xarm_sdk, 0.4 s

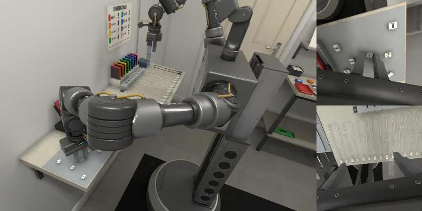R 421 -178 277, 0 0 -100, 0 -100 0, 110. L 526 403 19, 0 0 -100, 54 84 0, 20. Base. Camera 208 790 645, 10 -80 -59, -97 -22 14
right.set_servo_cartesian([421.4, -178.4, 276.6, 180.0, 0.0, 0.0])
right.set_gripper_position(850)
left.set_servo_cartesian([525.7, 402.8, 19.4, 179.9, 0.0, 147.4])
left.set_gripper_position(158)
base.move(0.0, 0.0, 0.0)

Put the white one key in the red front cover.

right.set_servo_cartesian([421.6, -178.6, 276.5, 180.0, 0.0, 0.0])
left.set_servo_cartesian([526.0, 403.1, 16.9, 179.9, 0.0, 147.4])
left.set_gripper_position(88)
base.move(0.1, 0.0, 0.0)
